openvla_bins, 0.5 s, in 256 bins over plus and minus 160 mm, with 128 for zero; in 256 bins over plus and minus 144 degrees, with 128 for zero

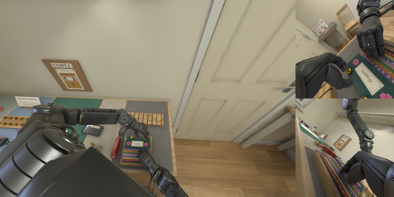R -52 332 652, -43 18 88, -51 -86 -7, 0, tips 8 34 102, 17 38 104, 3 41 106, -10 51 101, -23 40 92. L -39 234 705, -2 69 72, -100 -8 5, 27, tips 13 -19 104, 20 -59 105, 5 -59 105, -8 -34 55, -18 -33 50. Base. Head 33 46. Camera 739, 0 -69 -72

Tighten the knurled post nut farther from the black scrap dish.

128 128 128 128 128 128 0 128 128 128 128 128 128 128 128 128 128 128 128 128 128 128 132 139 139 128 123 123 44 128 123 127 128 130 128 128 130 128 128 128 128 128 128 128 128 128 128 128 128
